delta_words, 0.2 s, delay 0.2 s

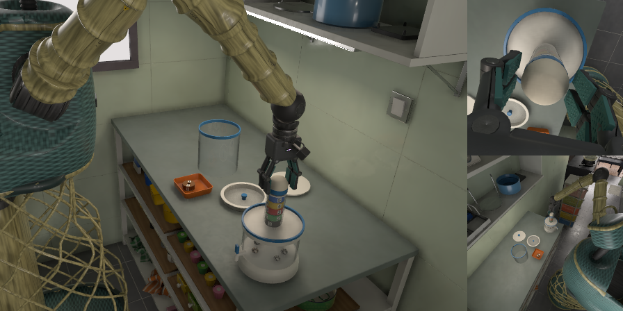R 162 600 986, 0 100 0, -92 0 -39, 70. Base. Camera 884, 3 47 88, 100 -7 0

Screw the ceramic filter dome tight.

R right 1 down 1 near 1 ccw 53 B500500500
